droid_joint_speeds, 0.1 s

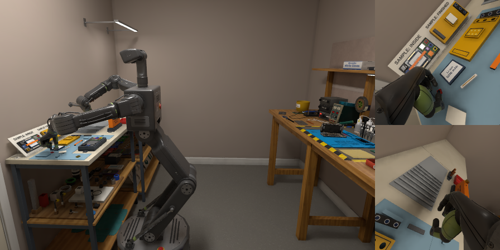R joints 109 30 -123 95 -93 98 -29, 492 -251 77, 0 0 -100, -3 -100 0, 11, tips 18 28 106, 17 65 108, 7 43 74, -10 40 66, -21 39 60. L joints 79 39 -91 94 56 -54 44, 567 122 17, 0 0 -100, -93 37 0, 8, tips 17 -30 106, 18 -64 108, 7 -43 74, -10 -40 66, -21 -39 59. Torso joints 429. Base. Camera -300 1425 518, 4 -97 -25, -100 -4 -1

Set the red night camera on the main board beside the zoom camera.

[0.00, 0.00, 0.00, 0.00, 0.00, 0.00, 0.00, 0.88, 0.000, 0.000, 0.000, 0.000, 0.000, 0.000, 0.000, 0.000, 0.000, 0.000, 0.000, 0.000, 0.000, 0.000, 0.000, -0.05, 0.00, -0.01, -0.06, -0.02, 0.06, -0.03, 0.91, 0.000, 0.000, 0.000, 0.000, 0.000, 0.000, 0.000, 0.000, 0.000, 0.000, 0.000, 0.000, 0.000, 0.000, 0.000, 0.000, 0.000, 0.000, 0.00]
